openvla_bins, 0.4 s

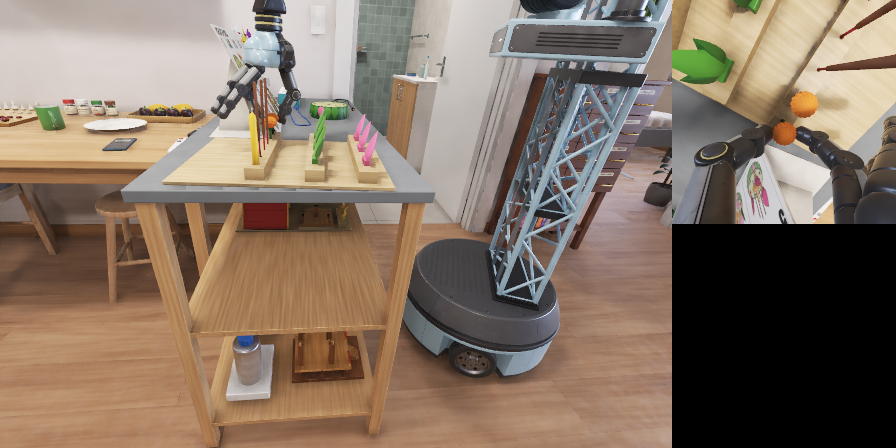R -159 -270 770, -6 88 48, -85 21 -49, 26, tips 0 -26 176, 30 125 157, 0 24 179, -30 125 157. Base. Camera 1072, 5 -87 -48

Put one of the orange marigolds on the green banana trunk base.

129 112 119 128 128 128 14 128 138 124 128 120 134 128 112 122 128 120 134 128 128 128
